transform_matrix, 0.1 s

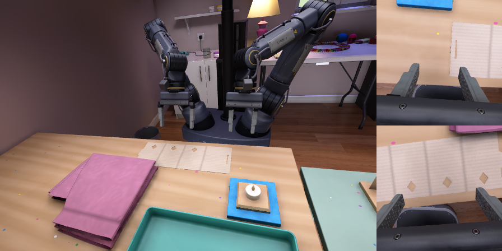R 380 -107 99, 38 4 -92, 10 -99 0, 110. L 363 130 100, 39 1 -92, 11 -99 3, 60. Base. Camera 899 202 463, -76 -38 -53, -38 92 -12
right matrix: 0.919 0.101 0.382 0.380 0.094 -0.995 0.039 -0.107 0.384 0.000 -0.923 0.099; gripper: 0.110
left matrix: 0.916 0.107 0.387 0.363 0.111 -0.994 0.014 0.130 0.386 0.030 -0.922 0.100; gripper: 0.060
base: 0.000 0.000 0.000

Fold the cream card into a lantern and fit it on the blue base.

right matrix: 0.873 0.127 0.470 0.391 0.113 -0.992 0.059 -0.116 0.474 0.002 -0.881 0.072
left matrix: 0.873 0.126 0.471 0.367 0.132 -0.991 0.019 0.093 0.469 0.045 -0.882 0.075
